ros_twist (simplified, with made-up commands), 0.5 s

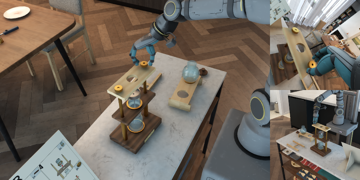R 480 -9 309, -1 0 -100, 94 35 -1, 33, tips 13 16 105, 18 62 105, 4 62 105. Base. Camera 117 589 843, 41 -60 -69, -85 -52 -5

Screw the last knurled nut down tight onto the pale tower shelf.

twist: {linear: {x: -0.001, y: -0.001, z: -0.002}, angular: {x: 0.00, y: 0.00, z: 2.01}}
gripper: {position: 0.033}
thumb: {thumb_x: 0.000, thumb_y: 0.000, thumb_z: 0.000}
index: {index_x: 0.000, index_y: 0.000, index_z: 0.000}
middle: {middle_x: 0.000, middle_y: 0.000, middle_z: 0.000}
cmd_vel: {linear: {x: 0.000, y: 0.000}, angular: {z: 0.000}}
